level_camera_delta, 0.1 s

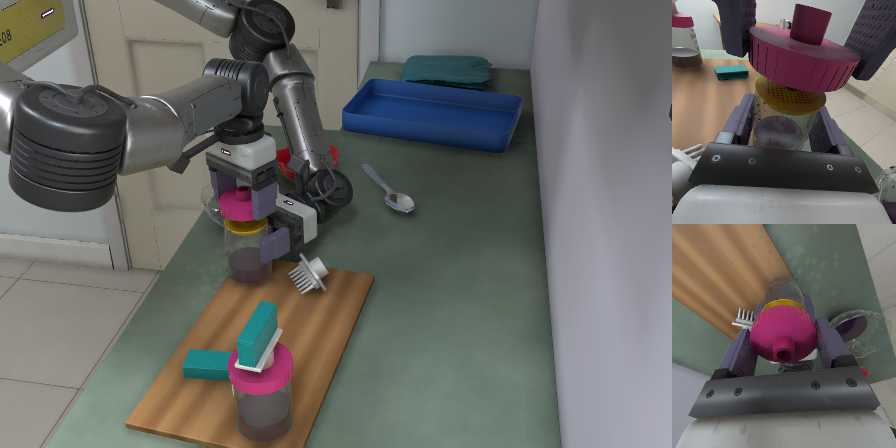R -138 546 956, 0 100 0, -76 0 65, 71. L -136 620 959, -65 1 -76, -76 0 65, 66. Base. Camera 690, 0 53 85, 100 1 0

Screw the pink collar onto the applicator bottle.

R499512499500500500490 L500500500500500500496 B500500500
